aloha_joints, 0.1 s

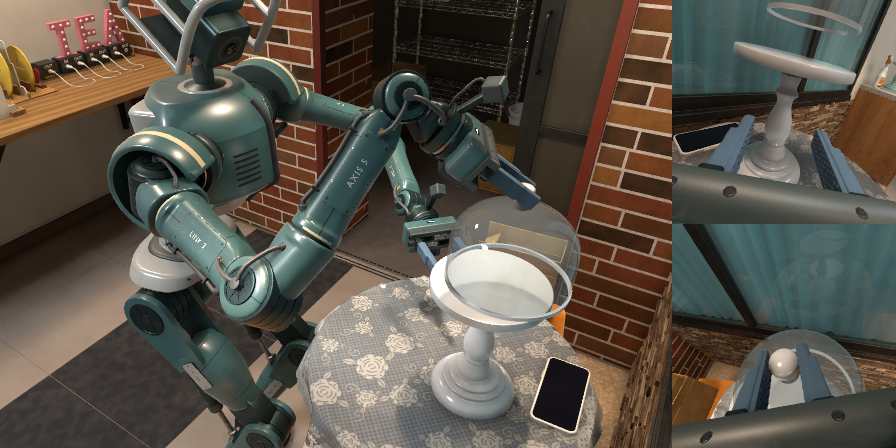R joints 82 38 -40 96 50 -91 -149, 611 -230 1212, 81 9 -57, 12 -99 1, 27. L joints 63 37 -90 100 -87 -11 -26, 523 -37 940, 50 -87 -4, -87 -50 1, 60. Torso joints 364. Base. Camera 542 -892 1562, -23 81 -54, 96 27 -1
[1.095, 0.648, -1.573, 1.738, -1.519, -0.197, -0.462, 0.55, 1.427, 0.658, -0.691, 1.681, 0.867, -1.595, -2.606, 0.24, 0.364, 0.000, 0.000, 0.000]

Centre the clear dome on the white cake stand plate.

[1.095, 0.648, -1.573, 1.740, -1.517, -0.197, -0.465, 0.55, 1.386, 0.620, -0.698, 1.713, 0.908, -1.539, -2.639, 0.00, 0.364, 0.000, 0.000, 0.000]
